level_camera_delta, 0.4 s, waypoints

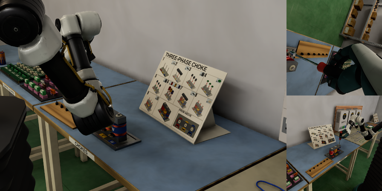R -220 377 1309, 26 66 70, -95 31 6, 23, tips 15 32 123, 23 70 125, 6 70 126, -10 43 56, -22 42 51. Base. Camera 663, 0 35 94, 100 1 0

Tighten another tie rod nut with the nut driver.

R496501505500500500485t500523491i499489497m500485494r500500500l501499501 B501500500
